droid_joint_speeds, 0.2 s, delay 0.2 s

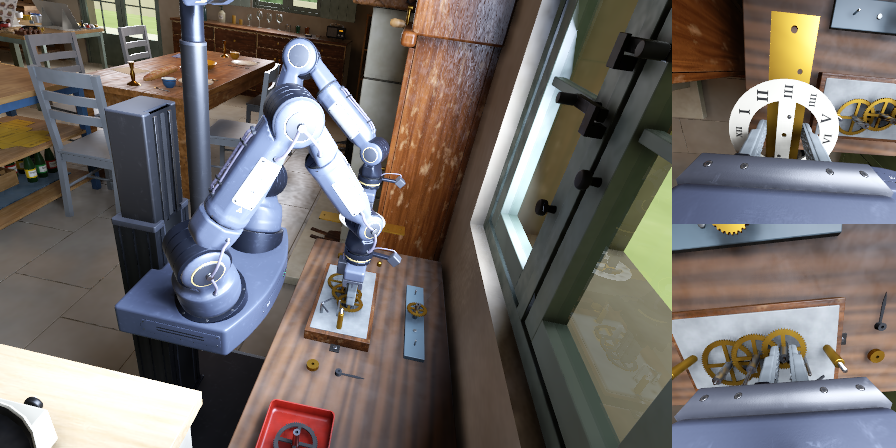R joints -45 43 -18 112 -9 37 38, 375 -18 74, 0 0 -100, 1 -100 0, 13. L joints -11 11 -12 120 -23 51 14, 359 249 151, 0 0 -100, 0 -100 0, 48. Torso joints 465. Base. Camera 404 -833 750, -10 86 -50, 98 18 12

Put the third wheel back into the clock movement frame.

[-0.01, -0.05, 0.00, 0.00, 0.00, 0.05, 0.00, 0.77, 0.00, 0.00, 0.00, 0.00, 0.00, 0.00, 0.00, 0.66, 0.000, 0.000, 0.000, 0.00]
